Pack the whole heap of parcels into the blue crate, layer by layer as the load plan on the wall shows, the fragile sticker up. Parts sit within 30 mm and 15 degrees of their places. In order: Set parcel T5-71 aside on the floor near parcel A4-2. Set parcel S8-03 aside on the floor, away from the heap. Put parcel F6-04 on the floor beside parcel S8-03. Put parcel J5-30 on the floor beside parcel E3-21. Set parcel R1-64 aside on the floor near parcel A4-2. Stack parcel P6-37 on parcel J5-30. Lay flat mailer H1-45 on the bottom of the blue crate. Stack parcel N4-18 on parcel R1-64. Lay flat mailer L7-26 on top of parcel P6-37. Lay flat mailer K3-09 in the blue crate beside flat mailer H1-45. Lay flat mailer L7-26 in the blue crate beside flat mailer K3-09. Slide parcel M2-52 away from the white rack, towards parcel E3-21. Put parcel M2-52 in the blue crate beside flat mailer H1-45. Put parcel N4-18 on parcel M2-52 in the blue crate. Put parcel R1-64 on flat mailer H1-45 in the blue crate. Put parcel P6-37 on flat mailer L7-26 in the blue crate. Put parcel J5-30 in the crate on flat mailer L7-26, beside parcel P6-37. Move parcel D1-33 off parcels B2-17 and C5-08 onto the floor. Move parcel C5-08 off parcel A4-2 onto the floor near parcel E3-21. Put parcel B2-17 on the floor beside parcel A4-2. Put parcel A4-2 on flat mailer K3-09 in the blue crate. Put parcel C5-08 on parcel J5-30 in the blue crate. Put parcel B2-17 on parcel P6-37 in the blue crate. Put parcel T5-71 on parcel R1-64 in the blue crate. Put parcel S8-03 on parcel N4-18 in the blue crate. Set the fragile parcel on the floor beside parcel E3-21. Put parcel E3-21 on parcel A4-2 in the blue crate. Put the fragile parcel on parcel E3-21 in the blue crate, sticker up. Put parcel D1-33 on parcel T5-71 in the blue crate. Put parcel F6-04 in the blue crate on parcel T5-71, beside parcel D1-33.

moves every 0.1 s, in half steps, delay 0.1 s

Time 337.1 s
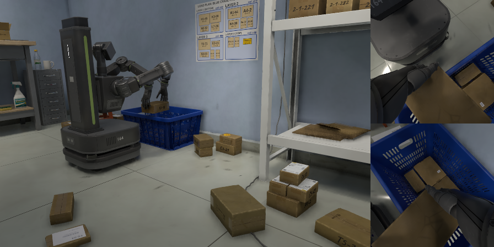C513 R444572793449570449526569568022t558574573i526605595m505612600r483605596l462589583e466512725 L430572774531570565555431548021t557426572i526395595m505388600r483395596l463411583e378501797

R481504525497542503500 L467500570503540497500m499501501r500502501e441472545
R478504529497548503500m501499500 L463502578505546496500e430456536
R474504530495550504500 L460502583505548496500e424452532
R472504530495552504500i499487506 L461502585503550495500e419466540
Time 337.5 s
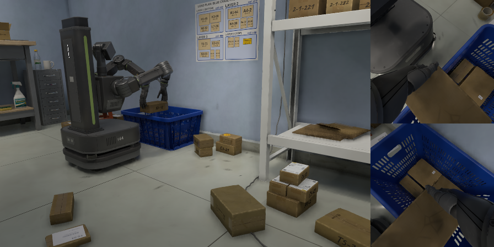C513 R442572798440570461540568561022t558574573i526605595m505612600r483605596l463589583e465511726 L425573782544570557564431535021t557426572i526395595m504388600r483395596l463411583e371498804

R470504531497552503500 L464500586503550495500l502507504
R468504532497554503500m500499501l502490505 L465500585503550495500
R467504532497554505500 L467500585503550495500
R467504532497554505500i499486506r501497501 L469502584503550495500i497517507m500502501
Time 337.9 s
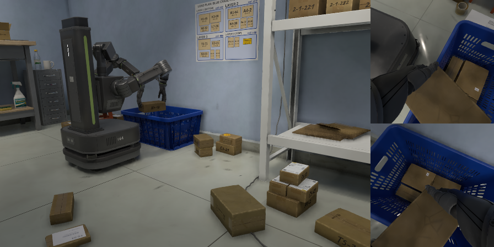C513 R440573804432570479555568548022t558574573i526605595m505612600r483605596l462589583e463510728 L419573794557570543571431517022t557426572i526395595m504388600r483395596l462411583e358494811

R462502532497552505500e477480518 L470502586503550495500
R460502532499552504500 L472502585503552495500
R458504531499552504500 L474502585503552495500
R458504533499552504500m499499501 L476500584503552495500i498516507
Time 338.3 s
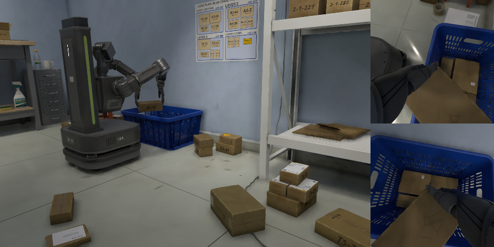C513 R436573810428570498566569531022t558574573i526604594m505612600r483605595l462589583e460507730 L413574806567570525573432497021t557426572i526395594m504388600r483395596l462411583e343497820

R456504534499552504500 L477500584503550495500l502508504
R455504534499554504500e475494525 L479500583502550493500
R453502535502554506500r501498502e477500527 L481500582500550494500
R451502537502554506500e480506528 L481502582500552494500
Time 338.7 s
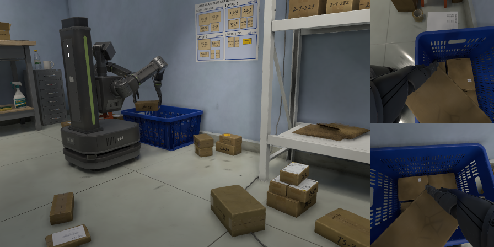C513 R432574816431570517572568512022t558574573i526604595m504612601r483605596l462589583e455503733 L408574818571570507569431478021t557426572i526396595m504388600r483395596l462411583e329502826

R450502538502552506500m500499500e475508534 L483502582500552494500m500501500
R448502541502552506500i499487507e472510537 L485500581500552494500i498516508
R446502541502552506500l503491505e468510538 L487500580500550494500
R445502544502552506500i498488507e465512541 L488500578501550496500r501502502
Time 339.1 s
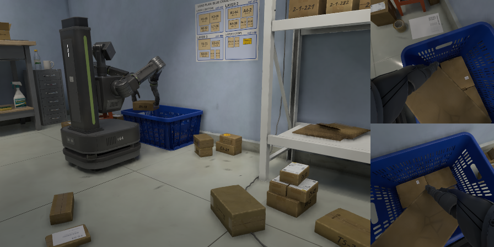C513 R427575822438570535572569492022t558574573i526604595m504612600r483605596l462589583e452503737 L405575830570570486560431460021t557426572i526395595m505388600r483395596l462411583e317509829

R445502544503552503500r500497501e464516544 L489502575499550496500
R445506544503550503500e464522544 L490508571499550496500l502507504
R450524540503544503500i499487506l503490505e470536544 L493524559498542494500i498516507
R458546533504536505500e478546541 L498544545498534494500m500500501
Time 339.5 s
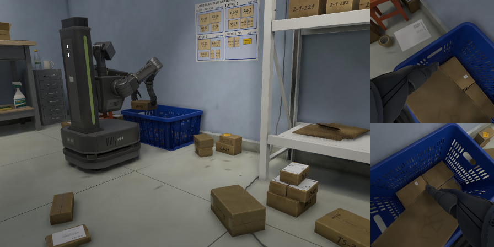C513 R421576828450570550568568473022t558574573i526605595m504612600r483605596l463589583e447505743 L402576842564570468548431446021t557426572i526395595m505389600r483395596l463411583e312514831

R470574523504524505500e494566538 L503574527498522494500r500502501
R478598516m501500500r501498502e505580532 L506598511
R485616511e511594528 L506616500r500502500
R488626508e511604526 L506626494499502496500m500500499
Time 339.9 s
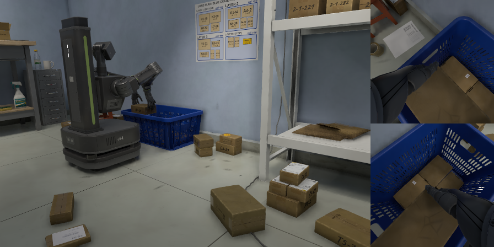C513 R418587831456570556564568465022t558574573i526604595m505612600r483605596l463589583e445513748 L401587848560569461540431440021t557426572i526396595m505388601r483395596l463411583e312520832

R487628506r500498501l502491504e510608522 L508630491e523570513
R489630506e504612518 L507630489e523578513
R489630506m499500500e499614515 L507630489
R489626506i498488505r500499501e495616510 L507626489l502507503e525552506
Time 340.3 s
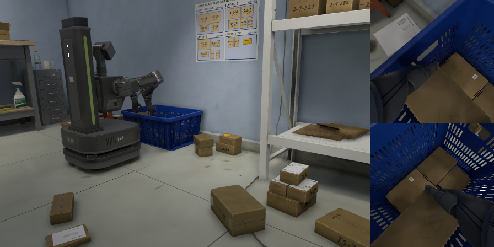C513 R418607832456570556564569464021t558574573i526604595m505612600r483605596l463588583e447528752 L400607848560569461540431440021t557426572i526396595m505388600r483395596l463411583e315529834

R489612506e490610508 L509612489m500500501e534558508
R489594506i499488505l502492504e490600501 L509594489
R489576506e492588494 L509574489i498515506l501506503
R489562506r501498500l503492504e490578495 L509560489
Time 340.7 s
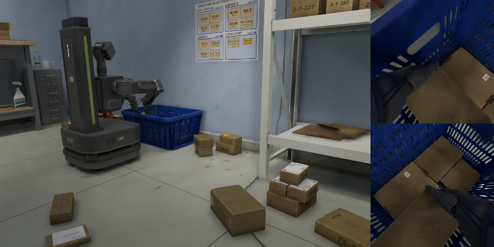C513 R417624832456570556564569464022t558574573i526604595m504612600r483605596l462588583e446543753 L400624848560569460540431440021t557426572i526396595m505388600r483395596l463412583e320537835

R491550505i499488506e490566495 L509548490
R491540505e490552495 L509538490r500501501
R491526505e491536497 L509526490i498514507
Rr500499501 Ll502505503
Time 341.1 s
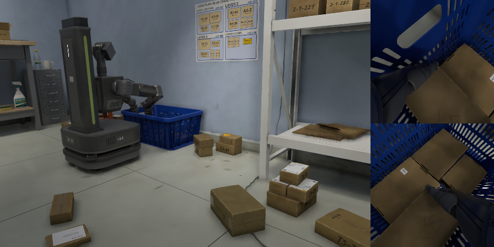C513 R417632831456570556564569464021t558574573i526604595m504612600r483605595l463588583e446553752 L400632848560569461540431440021t557426572i526396595m505388601r483395596l462412583e322542835

Rl502493504
Ri499489506
hold
Rr500500501
Ri499493504m500504498r500504498l502497502 Li498509505m500496497r499496498l500502502
R491500505i499494503l501497502 L508500491i498508505l500501501
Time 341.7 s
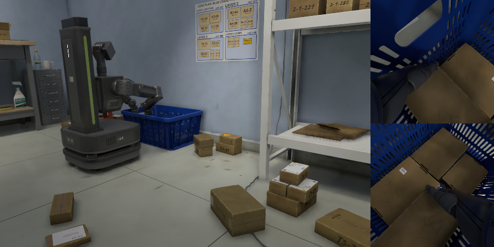C513 R417633831457570557564568464021t558574573i527604595m504612600r483605596l462588583e445555751 L400633848560570461540432439021t557426572i527396595m505388601r483395596l463412583e323543835

R493500504i499496503m500504498r499504497l501498501 L506500494i498507504r499496497l500500501
R496500501i500499501m500504497r499505496l500501500 L503500497i499504503m500496497r500496497l499498499
R499500498m500502498r499502498 L501500497m500497498r500497498
R501500497i501502498m500505496r499504496l499503498 L500500500i499499500m500495496r500495496l499497498
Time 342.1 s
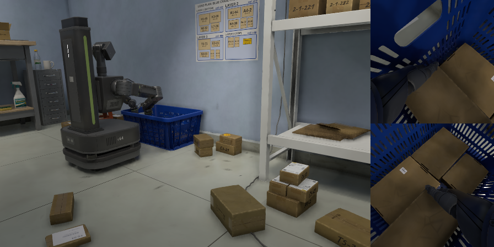C513 R417632832456570557563569465026t558574573i527607594m504618597r482611592l462591582e445555751 L400633848560569461540431440025t557426572i526394594m505383597r482389592l462409582e323543835

R503500497i501503498l499503497 L498498501i500498499l499497497
R503492497i500504497r500503498l499504496 L498490501i500497498l499496496
R503478497i500504497l499503497 L498478501i500497497
R501454497i500504497 L498454501i501496496l500498498
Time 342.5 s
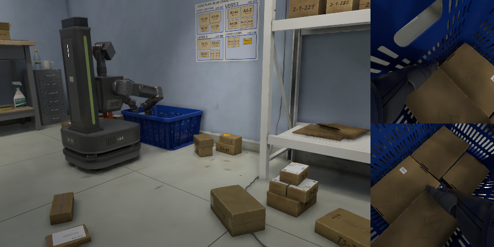C513 R417632831455569557563570465029t558574573i527610591m504622593r482614589l461595579e446555751 L400632848561568460539430440028t557426572i526391593m505379594r482385589l461406580e322543835

R499434498 L500432500i501496496l500498498
R500418500 L500416500
R500410500 L499408498
R500400500 L499402498
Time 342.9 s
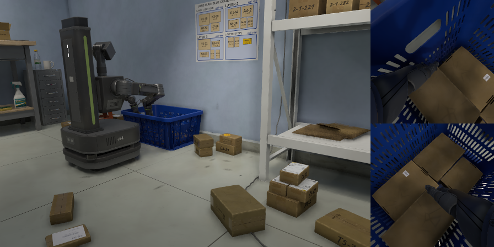C513 R418623831455568558562570465031t558574573i528614589m504622593r482614589l461596578e449551750 L400623848561568460539430440030t557426572i527387589m505379593r482385589l461406580e319539835

R500392500 L499394498
R500380500 L500382500e475448494
R501374497 L501374497
R508374487 L508372487
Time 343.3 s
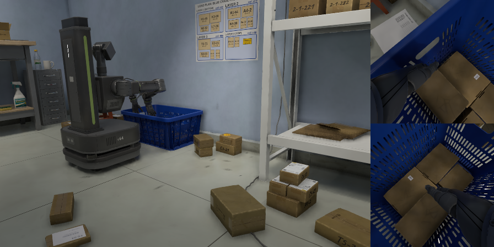C513 R418606831455568558562570465031t558574573i528614589m504622593r482614589l461596578e452542749 L400607848561568460539430440030t557426572i527387588m505379593r482385589l461406580e315533835

R520384472500498500500 L518384471500498500500
R540412444500494500500 L533410442500496500500
R561440418500492500500 L548440418500492500500
R579464397500490500500 L562464397500490500500e556464498
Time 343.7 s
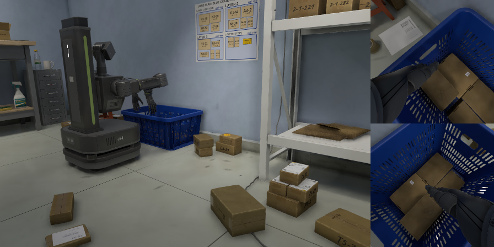C513 R421590826455569557563570466031t558574573i528614589m504622593r482614589l461596578e456532744 L403590843562568461540430441030t557426572i527387588m505379593r482385589l461406580e313525834

R588478384501488502500 L569478386500490500500e573466497
R592486378501488502500 L571486379500490500500e585468495
R593490376500488500500 L572488376500490500500e592468490
R593490376500488500500 L572488376498488501500
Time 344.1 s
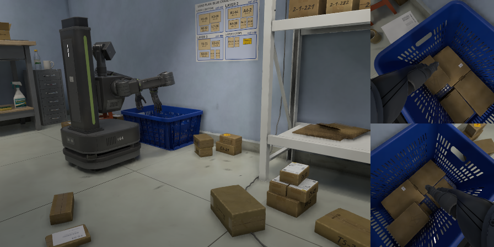C513 R434586809452568555565570470031t558574573i528614589m504622593r482614589l461596578e469528727 L414586826564568465544430443030t557426572i527387588m505379593r482385589l461406580e322520833

R595490375498488501500 L574488376497488499500
R595490375498488501500e536500355 L574488376497488499500
R595490375498488501500 L574488374499488498500
R594492378498486501500 L574488374500490500500
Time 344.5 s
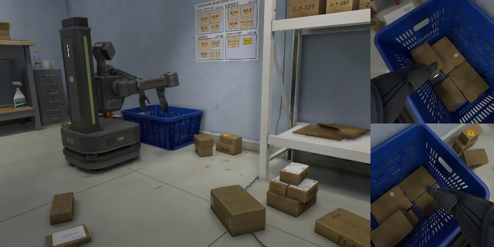C513 R449584790448568552566570474031t558574573i528614589m504622593r482614589l461596578e477528705 L425585807566568469547430447030t557426572i527387588m505379593r482385589l461406580e338515830

R594492378500486500500 L572488375500490500500e617480446
R594492378500488500500 L572490375500490500500e616482438
R594490378500488500500 L572490375499488498500e612484431
R592490378497488499500 L572488375499488498500
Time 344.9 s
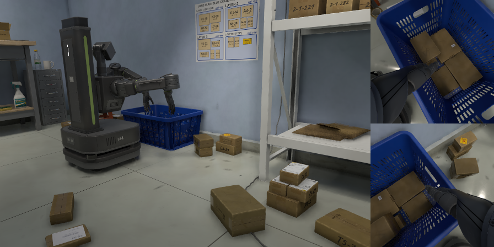C513 R463583771445568549568571479031t558574573i528614589m504622593r482614589l461596578e479530683 L436583788568569473550430449030t557426572i527387588m505379593r482385589l461406580e356512823

R593490380497488499500 L572488375499488498500
R591488383499488498500 L571488377499490498500e599514418
R586490391500488500500 L566490383500490500500e592540427
R571490409 L554492404499492498500e573554446
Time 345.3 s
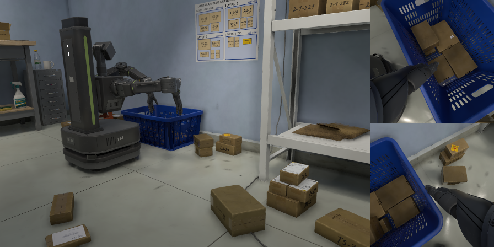C513 R477581753442568545569570483031t558574573i528614589m504622593r482614589l461596578e475533664 L448581769569568477553430452030t557426572i527387588m505379593r482385589l461406580e373511811

R550494435500494500500 L539494428499494498500e553556463
R529496461 L522494459499496498500e530540482
R514498480 Le516522490
L504498492
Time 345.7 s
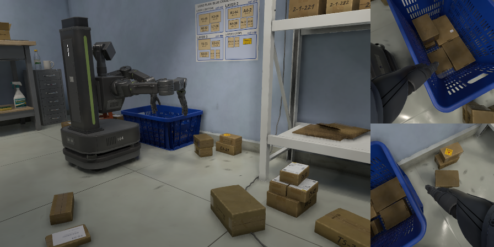C513 R485581743440568543569570485031t558574573i528614589m504622593r482614589l461596578e471535655 L454581758570568480555430454030t557426572i527387588m505379593r482385589l461406580e382518803

hold
hold
hold
hold
B501496497
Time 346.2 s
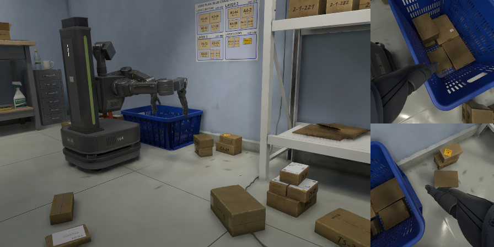C513 R486581742441568543570570485031t558574573i528614589m504622593r482614589l461596578e471535654 L454581758570568480555430454030t557426572i527387588m505379593r482385589l461406580e383520803

B502490493
B503483487
B503476482
B504468476
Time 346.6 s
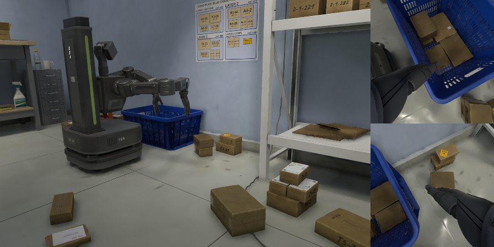C513 R491581736442568544569570483031t558574573i528614589m504622593r482614589l461596578e473535650 L460581753570568478554430453030t557426572i527387588m505379593r482385589l461406580e388520800

B505461472
B506456467
B507450463
B507445458
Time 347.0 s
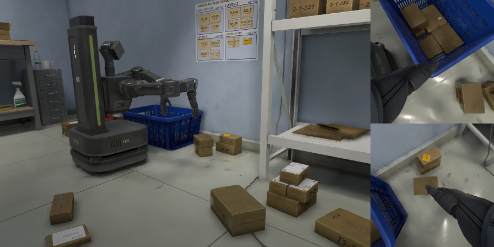C513 R506581715446568549567570477031t558574573i528614589m504622593r482614589l461596578e481535632 L477581734568568472549430448030t557426572i527387588m505379593r482385589l461406580e408520788

B507440455
B508436452
B508432449
B508429447
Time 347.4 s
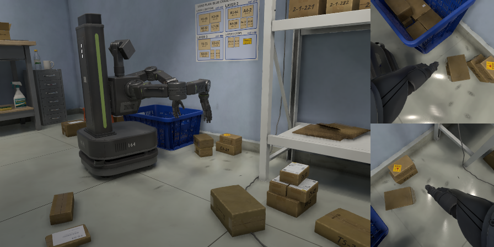C513 R527581679453568556564570469031t558574573i528614589m504622593r482614589l461596578e490535602 L500581702563568463542430442030t557426572i527387588m505379593r482385589l461406580e438520766

B508427445
B509426444
B509425444
B508425444
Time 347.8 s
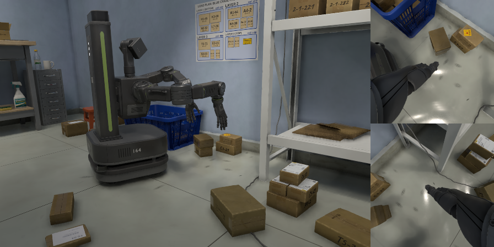C513 R544581633462568563558570459031t558574573i528614589m504622593r482614589l461596578e495535563 L521581660556568453532430436030t557426572i527387588m505379593r482385589l461406580e470520734

B508426445
B508427445
B508429447
B508433449
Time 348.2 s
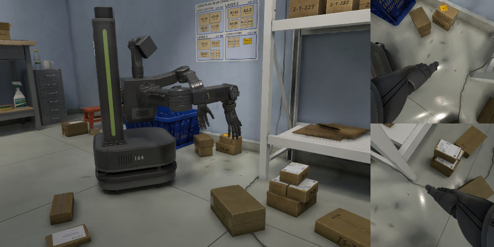C513 R554581585473568568551570450031t558574573i528614589m504622593r482614589l461596578e495535524 L536581615548568445522430432030t557426572i527387588m505379593r482385589l461406580e497519696

B508437453
B508441456
B507445459
B506450462
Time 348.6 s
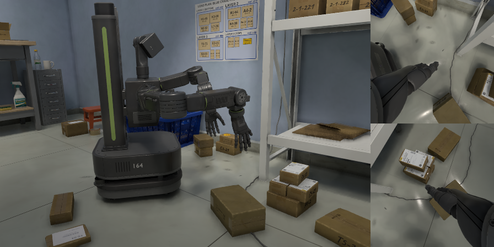C513 R557581543482568571543570444031t558574573i528614589m504622593r482614589l461596578e489535490 L543581576540568439512430430030t557426572i527387588m505379593r482385589l461406580e516519660

B505456467
B505463472
B505470477
B504476482
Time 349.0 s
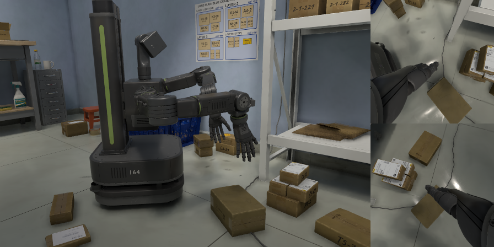C513 R555581515489568573538570440031t558574573i528614589m504622593r482614589l461596578e482535466 L544581548535568436506430429030t557426572i527387588m505379593r482385589l461406580e526519633

B503483488
B501491493
hold
hold
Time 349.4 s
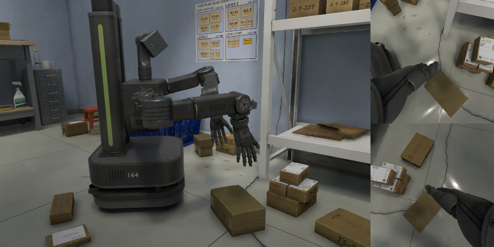C513 R554581505492568573536570439031t558574573i528614589m504622593r482614589l461596578e479535457 L544581539532568434503430429030t557426572i527387588m505379593r482385589l461406580e529519622

R498498501
hold
hold
R511516490 L509518489
R522538478 L520538478e504542475
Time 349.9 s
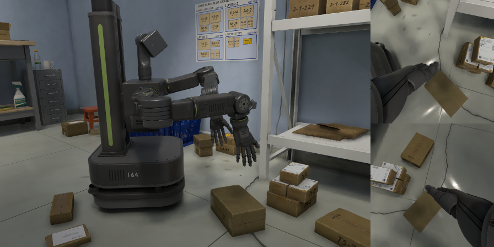C513 R554581505491568573536570439031t558574573i528614589m504622593r482614589l461596578e479535457 L544581539532568434503430429030t557426572i527387588m505379593r482385589l461406580e529520622

R528562471500498500500 L525562473e507568470
R525580475 L523580475e508592474
R518600484 L514602485e507604483
R509618490e514512504 L508618491e504624492
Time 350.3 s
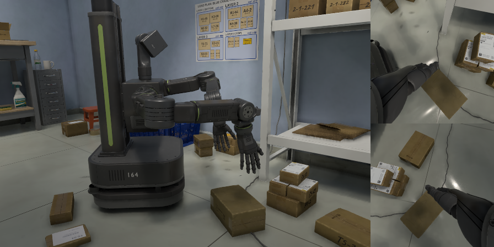C513 R557588502491568573536571439031t558574573i528614589m504622593r482614589l461596578e481536458 L547588536532568434503430429030t557426572i527387588m505379593r482385589l461406580e530527619

R503628497e526524508 L501630497e496634499
R499628498 L498630501e489634497
R497606499 L498608501e484614501
R497580499 L499582503e485582499
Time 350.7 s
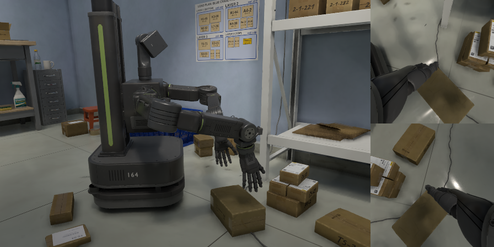C513 R558607501490568573537571439031t558574573i528614589m504622593r482614589l461596578e485539459 L548607534532568434503430429030t557426572i527387588m505379593r482385589l461406580e530547618

R497546499 L499548503
hold
R500508500 L498508501
hold
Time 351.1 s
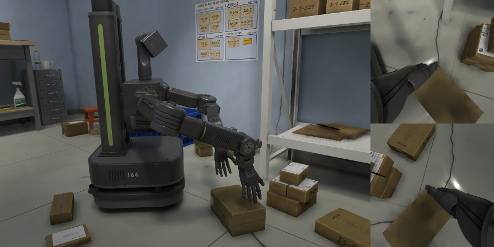C513 R558617501491568573537571439031t558574573i528614589m504622593r482614589l461596578e487542460 L548617535532568434503430429030t557426572i527387588m505379593r482385589l461406580e528557618

hold
hold
R500526500 L500526500e492524496
R500550500 L499552498e482552498
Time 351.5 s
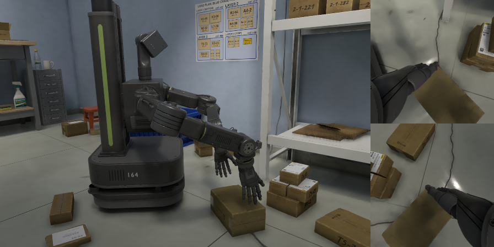C513 R558618501491568573537570439031t558574573i528614589m504622593r482614589l461596578e487542460 L548618535532568434503430429030t557426572i527387588m505379593r482385589l461406580e528557617

R500564500 L499566498e479560494
R500564500 L500564500498498501500e477562495
R500562500 L498562501e476558498
R500562500498500501500 L498562501e475554496
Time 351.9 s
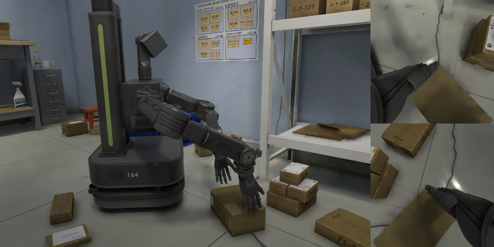C513 R558627501491568573536571439031t558574573i528614589m504622593r482614589l461596578e490544461 L548627534532568434504430429030t557426572i527387588m505379593r482385589l461406580e525564617

R498552501 L498552501e477544495
R498538501m500499500r500498502l501497502 L498540501i500503503m500503502r500503502l499496496e481534494
R497522505i500498501m500497502r500496503l501496503 L501522497i500504504m500505504r500505504l499498498e487522492
R497508509i499495503m500494504r501493505l501495504 L504510492i500505504m500505504r500505504l500500499
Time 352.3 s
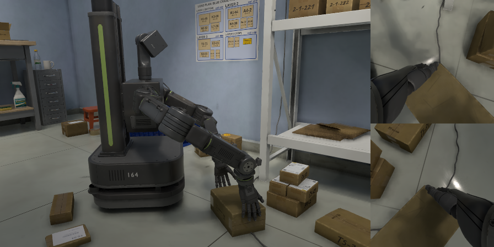C513 R558635501490568573536570439031t558574573i528613589m504621594r482614590l461594579e493547463 L548635534533568434504429429029t557426572i527388590m505380595r482387590l461406580e522572616

R496502514i498489507m500494505r501496502l502493505 L504502488m500508505r501508505l501504502
R495498516i499494504m500492505r501493505 L504500486i499504502m500508505r501508505l501504502
Ri500500501m500499501r500499501l500499501 Li499506504l500501500
Rt499500500i500498502m500498501r500498502l500497502 Li500501501m500501501r500501501l499495495
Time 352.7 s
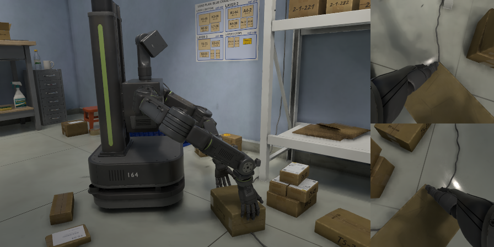C513 R558636502490569572536570438025t558574573i526608592m504614599r483608594l462592581e494547463 L549636533532568435504430429023t557426572i527393593m505387599r483394595l462408582e521573615

Ri500494504m500495503r500495503l501494504 Lt499499500i500503502m500504503r501504503l499497497
Rt499501500i499491506m500491506r501491505l502491505 Lt497498499i499506504m500508505r501508505l500500499
Rt497502499i499491505r501491505l502491505 Li499508505m500510506r501510506l500502501
Rm500489506r501491505 L502498493t497498499i499508505
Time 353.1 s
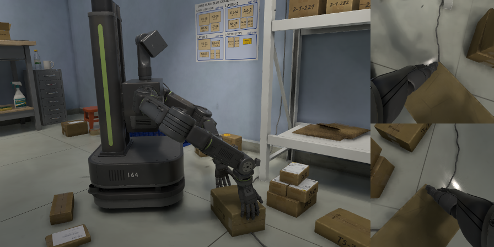C513 R558636502491569571537569438024t557574573i526608593m504613599r483607595l462591581e494547463 L549636533532569435504430428022t555424572i527393593m505387600r483393595l462407581e521573614

Rt499500500i500492504m501491505r501491505l502492505 Lt497498499m500509505
Rt497502499i500493504l502493504 Lt497498499i499507504r501509504l500500499
Rt496502499i500495503m500494503r501493504l501494504 Lt497498499m500509504
Rr501494503 L501496489495500497500i499508504r501509505
Rm500495503r501495503l501495503 L501494489m500509505r501510505l500500499
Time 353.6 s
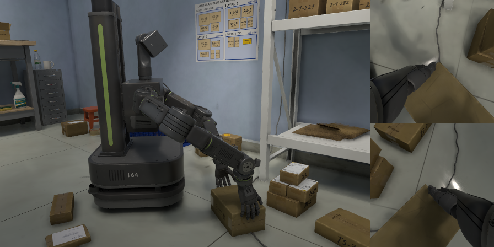C513 R558636501491570571537569437019t551578571i526606593m504612600r483606596l462590582e494547463 L549636533532570436504431428017t551422570i527395594m505389601r483395596l462409582e521573614

R498486513t499501499i499496503 L501484489i499508504m500511505r501511505l500500499
R498472513 L501470489i499509505l500500499
R498448513i500495503 L501446489r501510505l500500499
R498428513i500493504m500492504r501492504l502493504 L501426489i499509505m500511505r501511505l500500499
R497410511 L501408489m500512506r501511506l500499498
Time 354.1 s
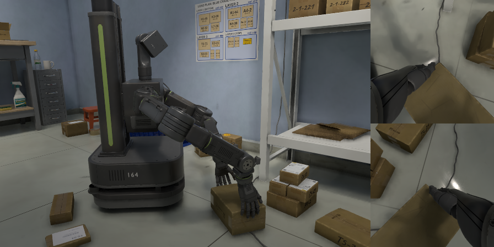C513 R558633501491570571537569437019t551579570i526608593m504613600r483607595l462591582e492546463 L549633533532569436504431428016t551421570i527396595m505390601r483396596l462409583e521572614

R498398513 L503396489e527438504
R496394514 L502390487e530418502
R496392514m500494504r501494504 L501388489e530406502
R496390514i500495503m501494504r501493504l502495503 L501388489e527400497
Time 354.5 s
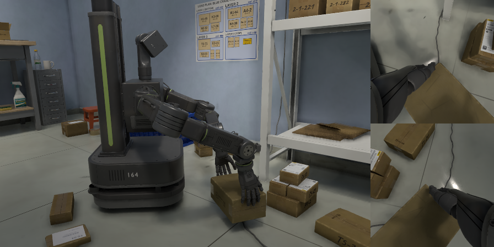C513 R558619501491570571537568437018t550579570i526607593m504612600r483606595l462590582e488542460 L549620533532570436504431428015t551421570i527396595m505390601r483396597l462409583e525563616

R496386514r501493504 L501384489e521394499
R496382514 L501382489e515388495
R496380514i499494504m500492504e492484496 L501378489e509382495
R496380514r501492505e489478497 L501378489e501386497
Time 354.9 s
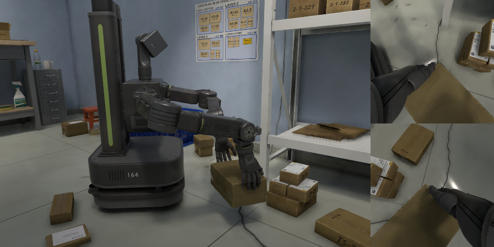C513 R558603501491570571537568437019t550579570i526607593m504613600r483607595l462591581e484539459 L549603533532570436504431428015t551421570i527396595m505390601r483396597l462409583e529547616

R496382512l502493504 L499378490e496386499
R496382514i500493504 L499382490e488388496
R498386518505498503500 L497384492493498498500e484396497
R501402529507490502500e517470507 L494400500495490497500e482408502
